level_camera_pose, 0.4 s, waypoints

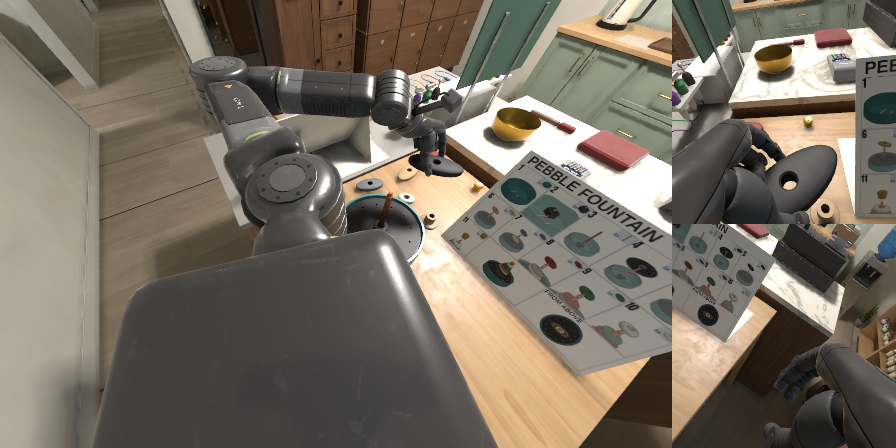R 426 300 -265, -8 99 12, 82 0 57, 30, tips 15 24 124, 24 69 125, 6 70 125, -10 40 66, -22 40 60. L 247 383 437, 36 89 -29, -64 0 -77, 35, tips 15 -13 124, 16 -81 125, 6 -45 63, -10 -42 56, -22 -41 51. Base. Head 75 56. Camera 604, 0 83 55, 100 0 0
R606575184492599512582500557030t500500500i500500500m500500500r500500500l500500500 L562596359536589471436500423035t500500500i500500500m500500500r500500500l500500500 B500500500 E500500

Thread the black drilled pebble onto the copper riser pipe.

Rt500499500 L542585345520588458410500457020t503477496i502523496l501501501
